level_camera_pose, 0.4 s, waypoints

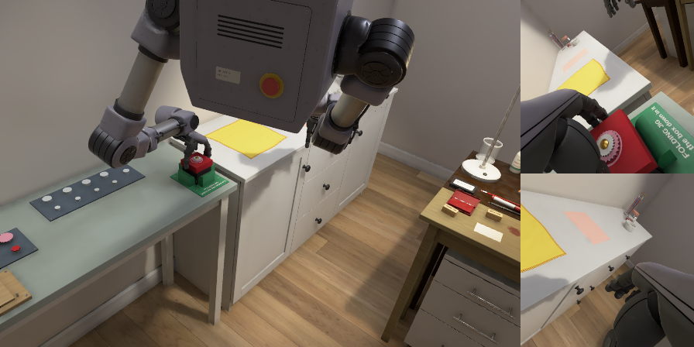R 270 747 1396, 0 100 0, 36 0 93, 96, tips 15 -12 123, 26 105 124, 5 106 125, -16 106 122, -40 102 103. L -147 797 1249, 0 100 0, -63 0 -78, 79, tips 15 0 124, 25 -94 125, 5 -94 125, -12 -43 56, -28 -40 51. Base. Camera 872, 5 55 83, 100 -10 0
R568687599500600500536500593096t500500500i500500500m500500500r500500500l500500500 L463699562500600500437500422079t500500500i500500500m500500500r500500500l500500500 B500500500

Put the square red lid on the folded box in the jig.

L463685562500600500437500422091t500506500i501494500m500495500r500502504l500501504
